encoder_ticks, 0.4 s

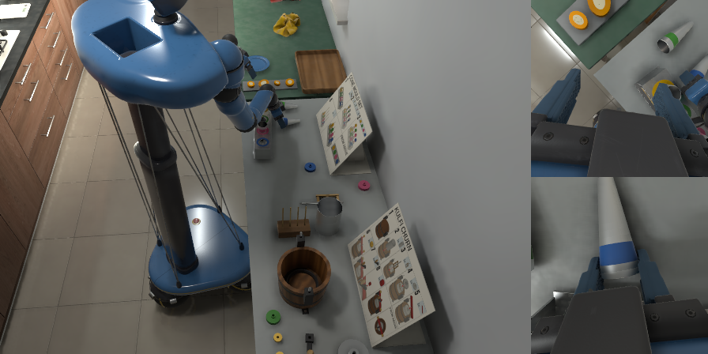R joints -29 25 57 -18 -71 61, 580 -10 22, 31 -16 -94, -47 -89 0, 45. L joints 0 10 115 0 -100 0, 555 216 226, 42 0 -91, 0 -100 0, 94. Torso joints 744. Base. Camera -688 -1220 1587, 46 48 -75, 72 -69 0
1716,2329,2697,1847,1237,2744,45,2048,2160,3359,2048,911,2049,94,744,0,0,2048

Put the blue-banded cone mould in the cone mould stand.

1716,2325,2718,1849,1221,2738,31,2048,2160,3359,2048,911,2049,94,744,0,0,2048
